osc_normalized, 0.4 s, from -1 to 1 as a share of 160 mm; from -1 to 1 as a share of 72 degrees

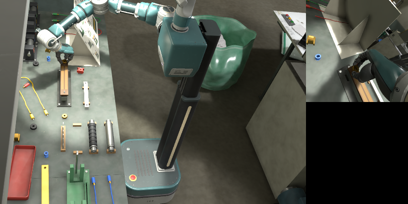R 543 -219 95, -1 0 -100, -82 -58 1, 17, tips 15 30 124, 24 62 126, 6 63 126, -10 42 57, -22 41 52. Base. Camera 574 1259 1389, -25 -65 -72, -97 18 18

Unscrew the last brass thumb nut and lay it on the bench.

[0.000, 0.000, 0.001, 0.003, 0.005, 0.634, 0.95, 0.000, 0.000, 0.000, 0.000, 0.000, 0.000, 0.000, 0.000, 0.000, 0.000, 0.000, 0.000, 0.000, 0.000, 0.000, 0.000, 0.000, 0.000]
